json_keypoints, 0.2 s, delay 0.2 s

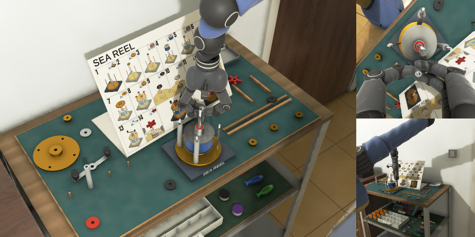R 648 -94 120, 0 0 -100, 81 59 0, 0, tips 0 -12 158, 15 8 159, -15 9 159. Base. Camera 54 594 1039, 49 -49 -72, -70 -72 1
{"arm": {"points": [647.7, -93.9, 240.3, 640.2, -99.6, 120.2, 656.4, -87.8, 120.3], "thumb": [0.0, -11.8, 158.0], "index": [15.2, 7.7, 159.1], "middle": [-15.2, 8.6, 159.3]}, "base": [0.0, 0.0, 0.000]}

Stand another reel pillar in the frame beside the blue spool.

{"arm": {"points": [647.2, -93.7, 233.7, 639.8, -99.4, 113.6, 655.9, -87.6, 113.7], "thumb": [0.0, -9.8, 157.0], "index": [15.2, 6.6, 158.6], "middle": [-15.2, 7.6, 159.3]}}
